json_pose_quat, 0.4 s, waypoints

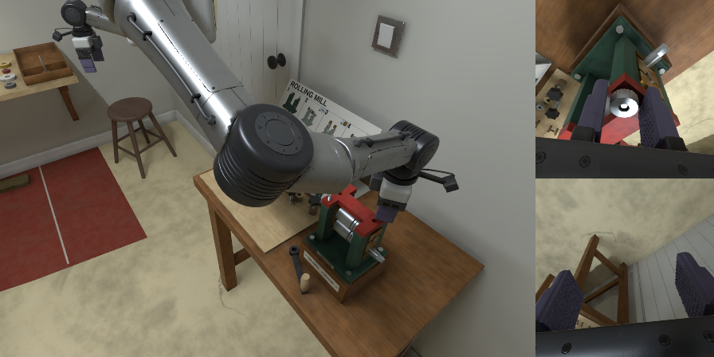R 392 -400 288, 0 0 -100, 0 -100 0, 94. L -429 388 248, 0 0 -100, 46 89 0, 34. Base. Camera -116 827 767, -9 -73 -67, -99 11 0
{"right": {"position": [0.392, -0.400, 0.288], "rotation": [0.000, -1.000, 0.000, 0.000], "gripper": 0.094}, "left": {"position": [-0.429, 0.388, 0.248], "rotation": [0.001, -0.235, -0.972, 0.002], "gripper": 0.034}, "base": [0.000, 0.000, 0.000]}

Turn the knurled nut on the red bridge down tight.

{"right": {"position": [0.392, -0.400, 0.289]}, "left": {"position": [-0.428, 0.388, 0.249], "rotation": [-0.001, 0.198, -0.980, 0.002]}}
